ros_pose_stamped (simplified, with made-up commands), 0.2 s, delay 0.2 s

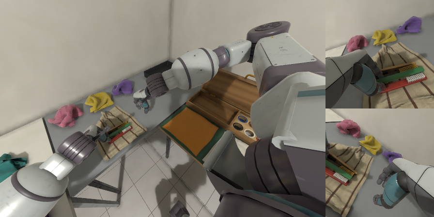R 589 -285 906, 0 0 -100, 100 1 0, 35, tips 22 30 153, 30 86 155, 6 86 154. L 614 -33 839, 2 -28 -96, -100 -6 -1, 11, tips 22 -41 154, 30 -72 155, 5 -73 155. Base. Head -45 48. Camera 186 -55 1408, 47 -47 -74, -71 -71 0
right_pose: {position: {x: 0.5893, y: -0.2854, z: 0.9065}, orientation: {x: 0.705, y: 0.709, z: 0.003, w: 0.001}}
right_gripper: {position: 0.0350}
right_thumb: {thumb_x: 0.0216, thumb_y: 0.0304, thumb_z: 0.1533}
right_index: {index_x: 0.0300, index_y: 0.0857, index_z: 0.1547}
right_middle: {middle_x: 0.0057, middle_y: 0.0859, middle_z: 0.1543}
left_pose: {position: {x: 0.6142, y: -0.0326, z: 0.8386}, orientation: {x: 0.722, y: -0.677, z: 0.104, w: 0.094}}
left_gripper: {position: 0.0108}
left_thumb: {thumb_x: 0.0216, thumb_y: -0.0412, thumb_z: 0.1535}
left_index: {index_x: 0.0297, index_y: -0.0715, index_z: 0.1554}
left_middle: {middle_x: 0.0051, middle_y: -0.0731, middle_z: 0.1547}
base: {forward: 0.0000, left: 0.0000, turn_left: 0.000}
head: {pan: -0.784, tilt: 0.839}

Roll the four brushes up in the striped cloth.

right_pose: {position: {x: 0.5892, y: -0.2854, z: 0.9064}, orientation: {x: 0.705, y: 0.709, z: 0.003, w: 0.001}}
right_gripper: {position: 0.0351}
right_thumb: {thumb_x: 0.0215, thumb_y: 0.0296, thumb_z: 0.1540}
left_pose: {position: {x: 0.6145, y: -0.0324, z: 0.8340}, orientation: {x: 0.720, y: -0.681, z: 0.099, w: 0.090}}
left_gripper: {position: 0.0000}
left_thumb: {thumb_x: 0.0225, thumb_y: -0.0582, thumb_z: 0.1481}
left_index: {index_x: 0.0292, index_y: -0.0601, index_z: 0.1511}
left_middle: {middle_x: 0.0060, middle_y: -0.0679, middle_z: 0.1528}
base: {forward: -0.0001, left: 0.0000, turn_left: 0.000}
